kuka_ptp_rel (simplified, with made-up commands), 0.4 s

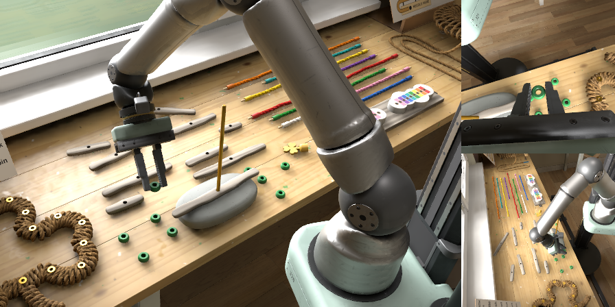R joints 50 39 0 102 21 79 19, 352 -252 905, -10 68 -73, 99 16 0, 22. Torso joints 502. Base. Camera 449 481 1617, -24 -72 -65, -96 26 7

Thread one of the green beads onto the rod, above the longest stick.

PTP_REL {A1 4.79, A2 -8.41, A3 -3.73, A4 3.17, A5 6.75, A6 3.18, A7 6.64}
GRIP(0.1)
